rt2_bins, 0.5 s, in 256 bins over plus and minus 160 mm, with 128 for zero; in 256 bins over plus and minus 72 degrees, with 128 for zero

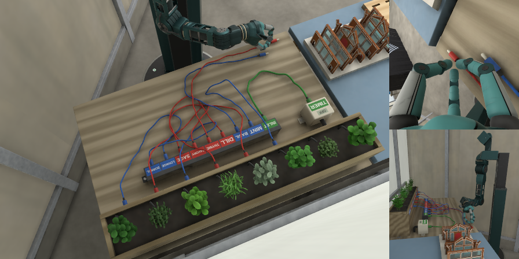R 117 413 42, -31 65 -70, 30 -63 -72, 9, tips 0 -13 152, 11 6 151, -11 7 151. Base. Camera 938 197 1057, -36 -6 -93, -6 100 -4

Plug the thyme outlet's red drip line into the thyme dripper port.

0 125 133 125 128 128 128 234 128 126 129 130 129 130 126 129 130 128 128 128
